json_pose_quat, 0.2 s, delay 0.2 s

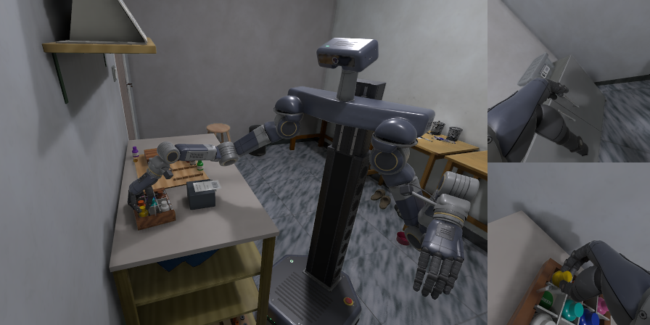R 666 -416 72, 3 -2 -100, 96 -26 4, 13, tips 15 32 124, 24 59 125, 6 59 125, -10 43 56, -22 42 51. L 341 419 172, 20 4 -98, -96 -17 -20, 96, tips 15 12 123, 21 -106 124, 4 -106 125, -13 -107 122, -28 -104 102. Base. Camera 975 439 680, -63 -64 -44, -72 69 3
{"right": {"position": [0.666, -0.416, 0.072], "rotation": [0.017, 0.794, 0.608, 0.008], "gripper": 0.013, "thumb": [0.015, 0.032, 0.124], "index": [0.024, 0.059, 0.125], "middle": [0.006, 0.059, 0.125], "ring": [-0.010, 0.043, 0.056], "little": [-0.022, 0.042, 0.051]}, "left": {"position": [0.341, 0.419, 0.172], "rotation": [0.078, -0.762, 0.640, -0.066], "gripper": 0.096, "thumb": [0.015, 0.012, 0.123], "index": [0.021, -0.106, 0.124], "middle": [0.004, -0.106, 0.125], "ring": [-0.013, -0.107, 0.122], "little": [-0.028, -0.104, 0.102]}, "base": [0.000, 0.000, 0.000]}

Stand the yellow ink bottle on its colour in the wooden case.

{"right": {"position": [0.666, -0.416, 0.074], "gripper": 0.017, "thumb": [0.015, 0.029, 0.124], "index": [0.024, 0.061, 0.126], "middle": [0.006, 0.062, 0.125]}}
